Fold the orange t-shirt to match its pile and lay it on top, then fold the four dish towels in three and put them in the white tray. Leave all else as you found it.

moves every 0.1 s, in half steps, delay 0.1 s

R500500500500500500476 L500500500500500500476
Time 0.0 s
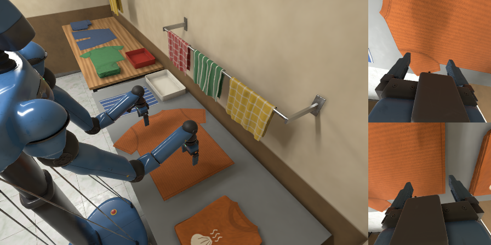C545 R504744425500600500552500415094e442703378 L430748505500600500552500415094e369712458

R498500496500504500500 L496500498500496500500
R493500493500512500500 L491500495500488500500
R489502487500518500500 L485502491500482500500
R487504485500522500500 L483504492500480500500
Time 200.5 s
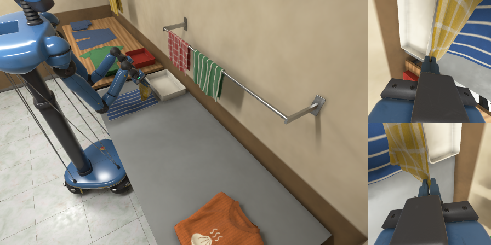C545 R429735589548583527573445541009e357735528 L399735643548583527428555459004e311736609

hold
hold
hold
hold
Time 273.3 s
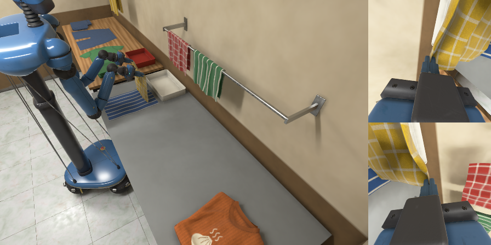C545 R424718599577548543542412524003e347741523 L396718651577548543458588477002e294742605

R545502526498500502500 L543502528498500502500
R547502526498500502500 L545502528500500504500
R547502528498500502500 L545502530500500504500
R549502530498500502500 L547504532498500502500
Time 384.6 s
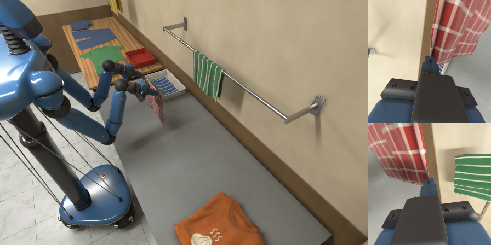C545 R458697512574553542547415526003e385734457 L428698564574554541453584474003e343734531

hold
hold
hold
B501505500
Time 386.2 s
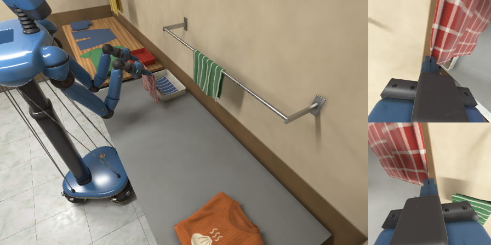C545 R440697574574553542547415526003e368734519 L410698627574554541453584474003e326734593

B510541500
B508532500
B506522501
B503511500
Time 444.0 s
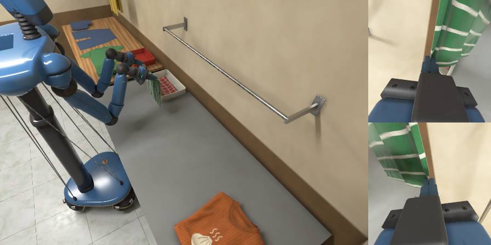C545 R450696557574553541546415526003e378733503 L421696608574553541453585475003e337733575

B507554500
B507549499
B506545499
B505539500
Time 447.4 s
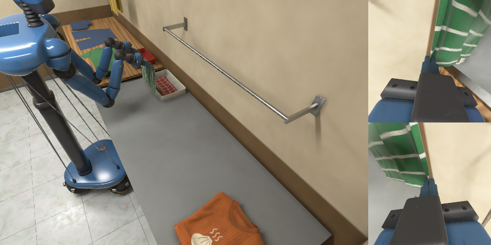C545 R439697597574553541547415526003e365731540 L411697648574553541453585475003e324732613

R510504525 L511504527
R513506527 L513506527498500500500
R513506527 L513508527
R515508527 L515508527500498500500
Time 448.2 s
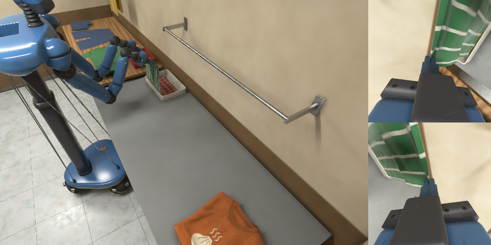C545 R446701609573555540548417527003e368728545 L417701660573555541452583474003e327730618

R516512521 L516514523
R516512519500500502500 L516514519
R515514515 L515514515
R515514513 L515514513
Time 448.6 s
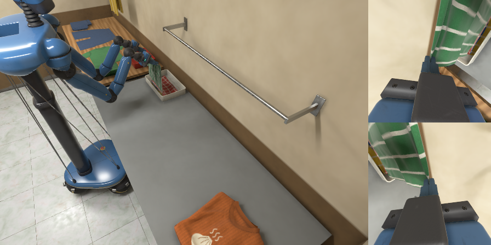C545 R449704614572556540549417527003e370726547 L421704665573555540452583473003e327729620

R515516511 L513514511
R513516509 L511516511
R511514509 L511516509
R509514507 L511514507
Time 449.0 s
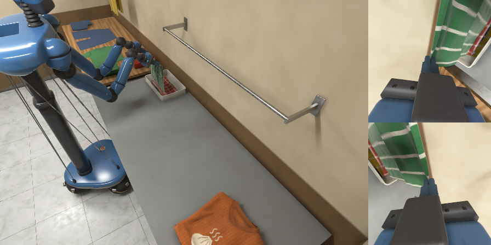C545 R453707616572556540549417527003e370726547 L424708667573555540452583473003e327729620

R509512505 L509512505
R504508502
hold
L500498500
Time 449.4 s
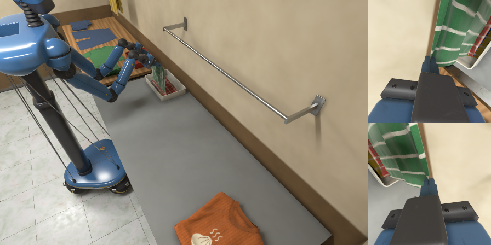C545 R454710617572556540549417527003e370726546 L426710668573556540452583473003e327729620

hold
hold
hold
hold
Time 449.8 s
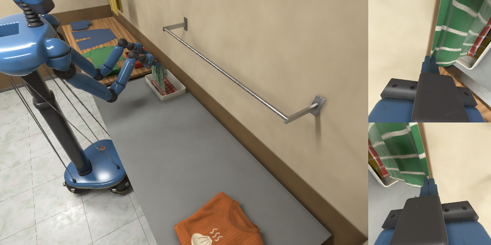C545 R454710617572556540549417527003e370726546 L426710668573555540452583473003e327729620

L498498500500500502500
hold
L500500498
hold
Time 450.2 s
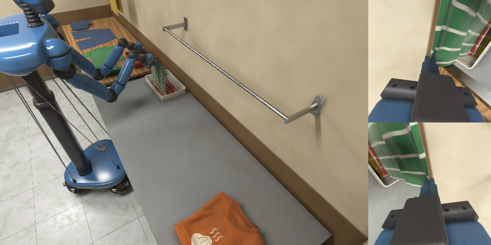C545 R454710617572556540549417527003e370726546 L426710668572556540451583473003e328729621

hold
hold
hold
hold
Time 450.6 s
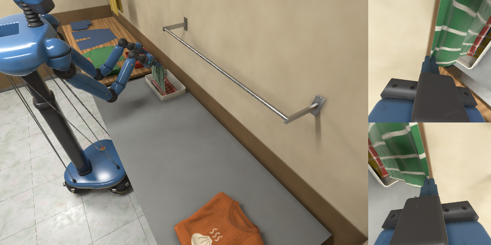C545 R454710617572556540549417527003e370726546 L426710668572556540451583473003e328729620

hold
R500506500 L500506502
R500512502 L500512502
R500516502 L500514502
R502516502500498500500 L500516502
R504514504 L502516502
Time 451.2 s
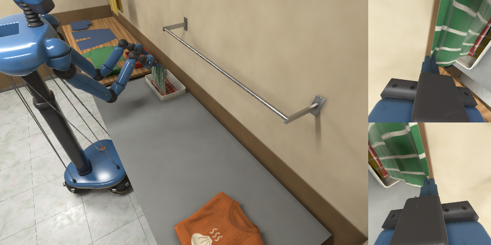C545 R454713618572556541549417527003e370727545 L426713669572556540451583473003e326730620

R504514504 L504514504
R507514505 L509514505500498500500
R513512507 L513512509
R517510510 L517510510
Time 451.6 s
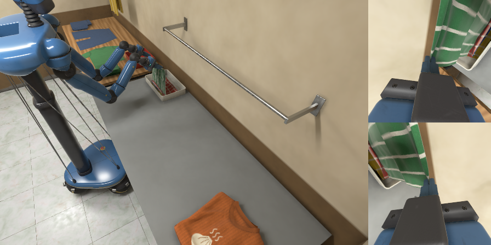C545 R456716619572556541549417527003e370727545 L427716670572556541451583472003e326730620

R521510514 L521510512
R523510514 L521512514
R521512512 L521512514
R521510512 L521510514
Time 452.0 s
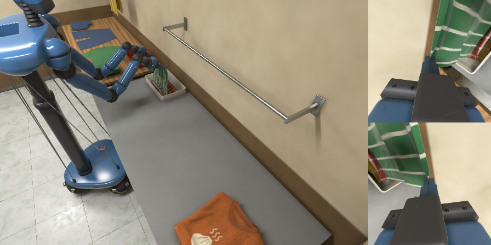C545 R461718622572556541549417527003e372725547 L432719673572556541451583472003e328729621

R521510512500500498500 L521508512
R519512512 L519510512
R519512512 L517512512
R517512510 L517512510
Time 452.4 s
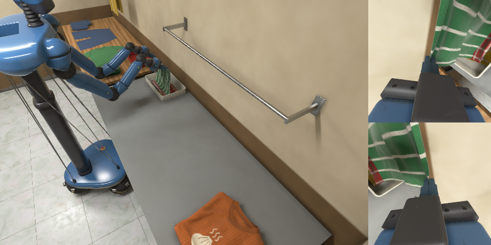C545 R465721625572556541548417527003e374723548 L437722676572556541451583472003e331727623

R515514509 L517514510
R513514509 L515514509
R513514509 L511514507
R511512507 L511514507
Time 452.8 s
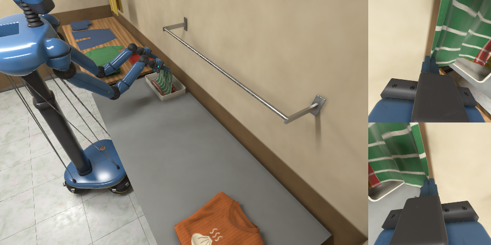C545 R469725627572556541548417527003e376722549 L441725678572556541451583472003e332725624

R509510505 L509512505
R504506504 L504504504
hold
hold
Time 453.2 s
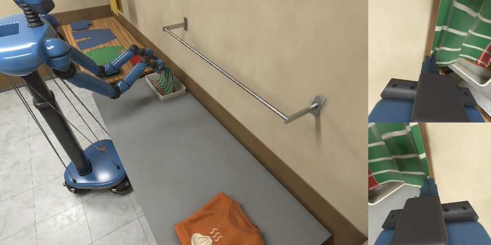C545 R471727628572556541548417527003e376721550 L442727679572556541451583472003e333725624

hold
R500500498
hold
hold
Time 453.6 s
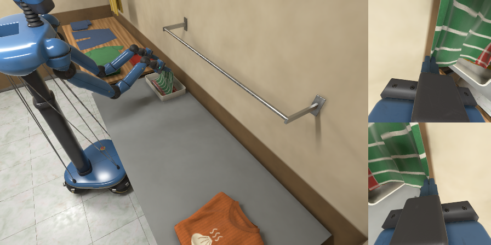C545 R471727628572556541548417527003e376721549 L442727679572556541451583472003e333725624

hold
hold
hold
hold
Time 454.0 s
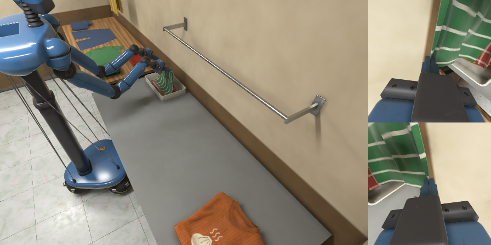C545 R471727628572556541548417527003e376721549 L442727679572556541451583472003e333725624

L500500500
hold
hold
hold
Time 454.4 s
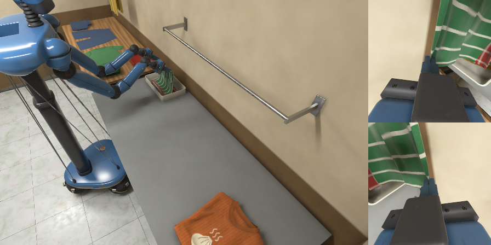C545 R471727628572556541548417527003e376721549 L442727679572556541451583472003e333725624

hold
hold
hold
hold
R504504504 L504504502
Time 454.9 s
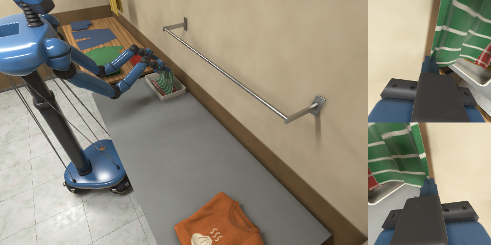C545 R471727628572556541548417527003e376721549 L442727679572556541451583472003e333725624

R509508505 L511508505
R513510505 L515510509
R515510507 L515512509500502500500
R515512509500502500500 L515512509
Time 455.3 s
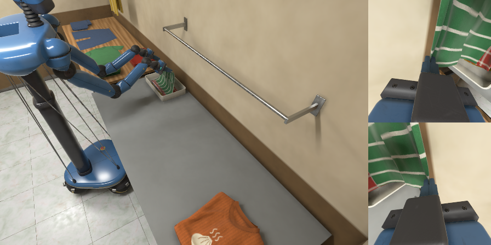C545 R473729629572556541548417527003e378720550 L445730681572556540451583473003e335724625

R515512509 L515512509
R513514507 L515514509
R515516507 L517516508500502500500
R517516508500502500500 L517516508
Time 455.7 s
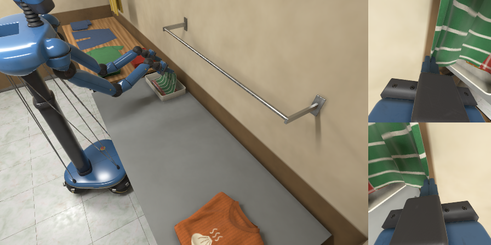C545 R477733631573556540549417527003e380718552 L449733683572556540450583473003e337722626

R517518508 L517516510
R515520507 L517518510
R515518509 L519518510500502500500
R517516510500502500500 L519516510
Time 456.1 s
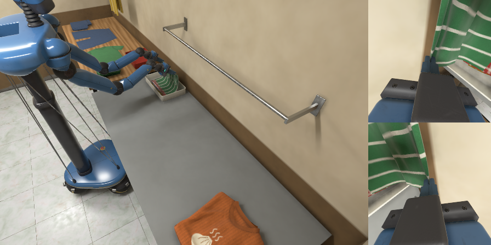C545 R481737633573556540549417527003e382715554 L453737685573557539450582473003e340719628

R517518510 L519518510
R517518510 L519518510502502500500
R515520509500502500500 L517520510
R511520507 L515518509
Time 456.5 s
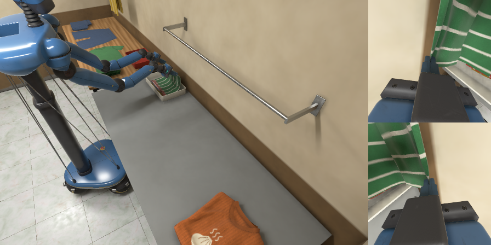C545 R485741636573556538550417526003e385711556 L458742688573556539450583475003e343715630

R506522503 L509520505
R504522500 L502522502
R500524500 L500522498498502500500
R496524498498500502500 L498520498
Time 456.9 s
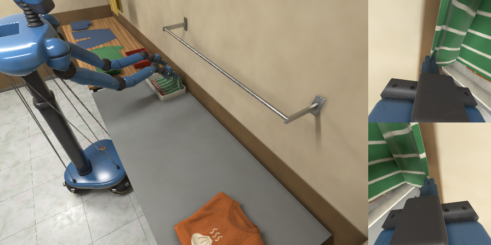C545 R486747636573556538550417526003e386709557 L459747688573557538449582474003e344714631

R494520499 L496516498498500502500
R492516497498500504500 L492516497498500504500
R489512493497502506500 L489512493498500504500
R487508491496502504500 L485506491498500504500
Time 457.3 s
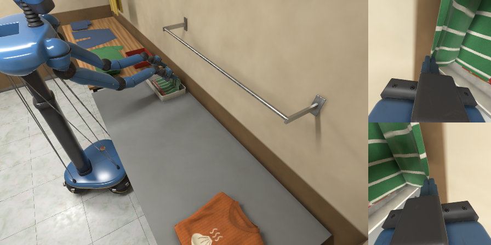C545 R484751635572559537553419527003e386709557 L457750687572559537447581473003e343714631

R483506492498500504500 L483504492496500504500
R481506490497500506500 L481504490497500506500
R481502492497500506500 L481504490499500506500
R487500495
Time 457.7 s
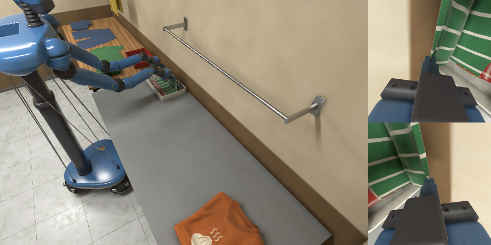C545 R480752633569563535556422529003e384712556 L453751685569563536444578472003e341717629

hold
L500500500498500500500
hold
hold
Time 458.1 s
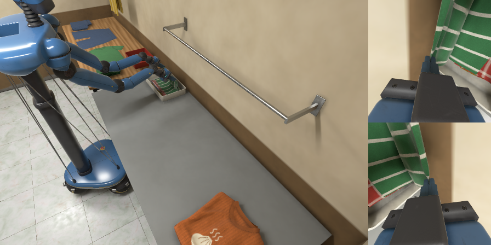C545 R480752633569563535556423529003e383713555 L453752685569563535444578471003e341717629

R500500498
hold
L500498500
R502500498
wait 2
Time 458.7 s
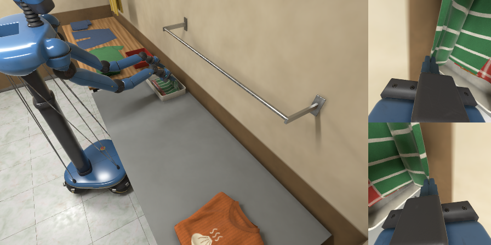C545 R480752633569563535556423529003e383713555 L453752685569563535444578471003e341717629

R500498500
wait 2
R494504497498500502500 L494504497500500502500
R487510493498500504500 L487508493498500504500
R483512492497500506500 L483512492497500506500
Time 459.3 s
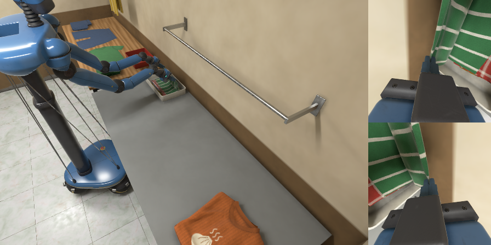C545 R479753632568565535557424530003e383714555 L452753685568565535442576471003e340718629

R483512492497500506500 L483512492497500506500
R483514492497500506500 L483514490497500506500
R481518490497500508500 L481516490497500508500
R479518488497500508500 L479516488497500508500
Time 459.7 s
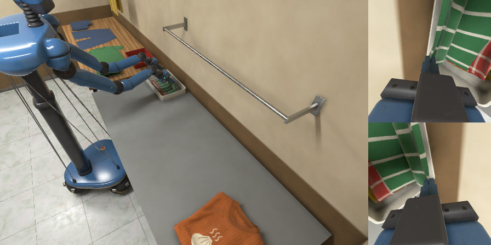C545 R475757630564569533562428532003e381715554 L448756683564569533438572469003e338720628

R479518488495500509500 L479518488495500509500
R479518488495500509500 L479518488495500509500
R479518488495500509500 L477518488495500511500
R477520488495500511500 L477522488495500511500
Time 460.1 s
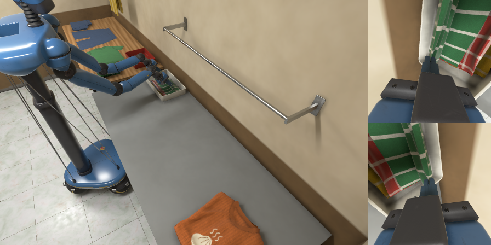C545 R470761628560574530566433534003e380718552 L443760680559575530433567466003e337721627

R477520488495500511500 L479520488495500511500
R477520488495500509500 L479518488495500509500
R479518488497500508500 L477518488497500508500
R479518486497500508500 L477520488497500508500
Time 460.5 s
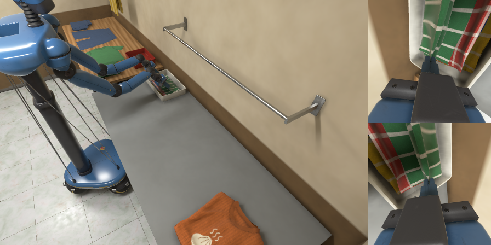C545 R465766625554579528571439536003e378719551 L438765677554580528429561464003e335723626

R479518488497500506500 L479518488497500506500
R479516490497500506500 L481514488497500506500
R481516490497500506500 L481514490497500506500
R481516490497500506500 L481514490497500506500
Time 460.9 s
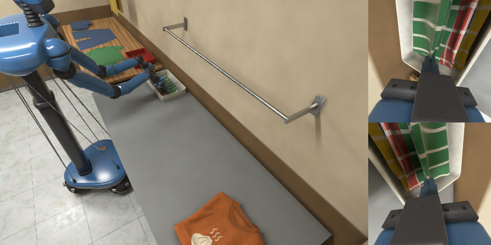C545 R461770623550583526574444538003e376722549 L434768675550583526426556463003e333725625

R483514492 L483514492
R485510491498500504500 L485510493498500504500
R487508491 L487508493
R493506495498500502500 L491506495498500502500
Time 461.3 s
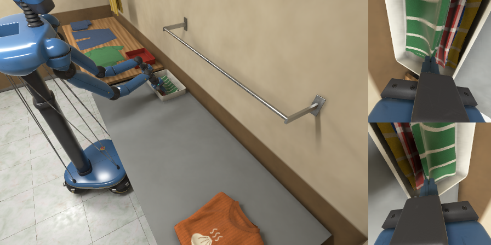C545 R457772621547585525575447539003e375723548 L430771673547585525425553462003e331726624

hold
hold
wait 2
L500498500
R498498502
